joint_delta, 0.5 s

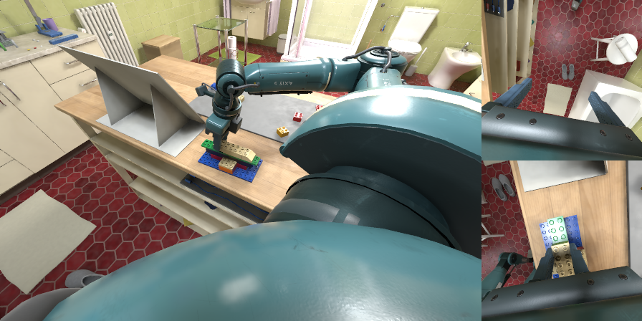R joints 67 78 -72 124 -102 78 29, 398 -316 75, 20 6 -98, 29 -96 0, 31. L joints 113 16 -98 30 -77 108 -150, 611 239 317, 0 0 -100, -25 97 0, 110. Torso joints 397. Base. Head -48 49. Camera 81 -57 461, 44 -48 -76, -74 -67 0

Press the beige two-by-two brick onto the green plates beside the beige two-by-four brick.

R487497491496487491501470 L499494499490499501496500 B500500500
